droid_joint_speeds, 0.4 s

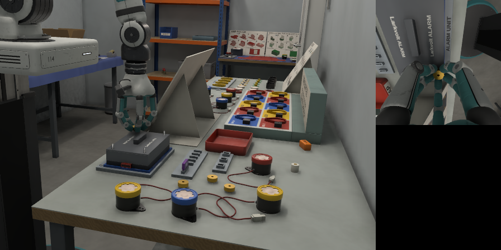R joints -6 24 143 0 13 -117, 370 35 874, 0 0 -100, -56 83 0, 20, tips 0 -18 146, 17 -6 145, 10 15 145, -11 14 145, -16 -6 146. Torso joints 734. Base. Camera 760 -900 1168, -24 93 -28, 97 26 4

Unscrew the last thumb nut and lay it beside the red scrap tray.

[0.00, 0.00, -0.01, -0.04, 0.01, -1.66, 0.97, 0.000, -0.010, 0.005, 0.014, -0.006, 0.008, 0.009, 0.012, 0.008, -0.008, 0.010, 0.007, -0.013, -0.003, 0.009, 0.000, 0.000, 0.000, 0.000]
